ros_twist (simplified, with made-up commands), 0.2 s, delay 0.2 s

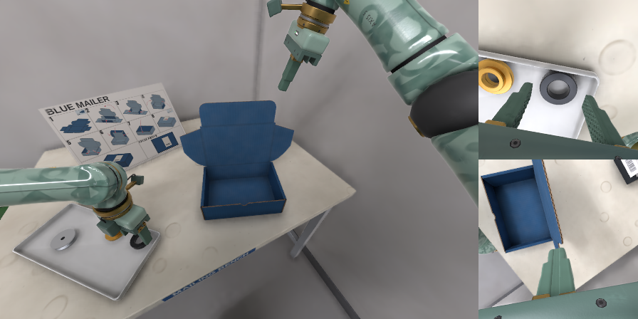R 616 -117 361, 14 25 -96, 98 7 16, 0. L 368 287 42, -9 3 -100, -32 -95 0, 67. Base. Head 0 42. Camera 177 0 496, 74 0 -67, 0 -100 0

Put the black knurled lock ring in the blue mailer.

right_twist: {linear: {x: 0.000, y: 0.000, z: 0.000}, angular: {x: 0.00, y: 0.00, z: 0.00}}
right_gripper: {position: 0.000}
left_twist: {linear: {x: 0.002, y: 0.002, z: -0.008}, angular: {x: 0.00, y: -0.02, z: 0.01}}
left_gripper: {position: 0.041}
cmd_vel: {linear: {x: 0.000, y: 0.000}, angular: {z: 0.00}}
head: {pan: 0.00, tilt: 0.00}
